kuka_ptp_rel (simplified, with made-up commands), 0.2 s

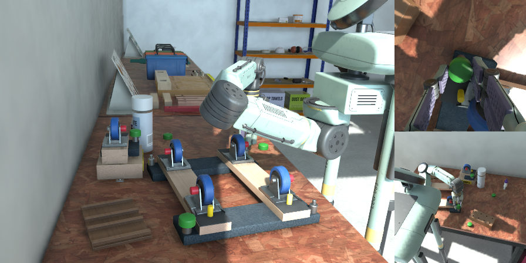R joints -23 108 62 138 -123 -94 -146, 392 -219 90, 0 0 -100, -43 90 0, 37. Torso joints 614. Base. Camera 740 981 513, -14 -94 -31, -99 13 3

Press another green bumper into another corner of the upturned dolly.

PTP_REL {A1 0.01, A2 -0.35, A3 0.91, A4 0.79, A5 0.87, A6 0.65, A7 -0.36}
GRIP(28.2)
